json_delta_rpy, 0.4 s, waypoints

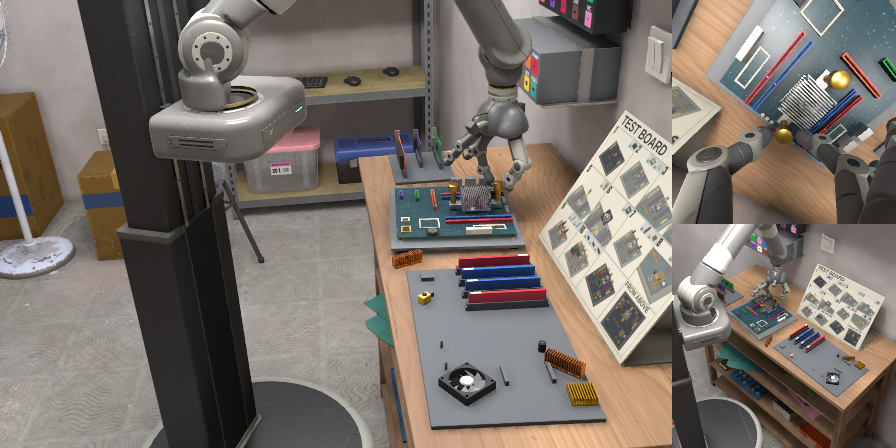R 526 301 97, 0 0 -100, -83 56 0, 29, tips 0 -28 176, 30 124 157, 0 25 178, -30 122 159. Base. Camera 713 -1104 717, -33 83 -46, 94 34 -7

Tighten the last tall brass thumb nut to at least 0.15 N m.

{"arm": {"position": {"x": 0.2, "y": -0.2, "z": -4.4}, "rotation": {"roll": -0.1, "pitch": 0.0, "yaw": 19.8}, "thumb": {"thumb_x": 0.0, "thumb_y": 0.4, "thumb_z": -0.1}, "index": {"index_x": 0.0, "index_y": 0.5, "index_z": 0.0}, "middle": {"middle_x": 0.0, "middle_y": -0.1, "middle_z": -0.1}, "ring": {"ring_x": 0.0, "ring_y": 2.4, "ring_z": -2.3}}}
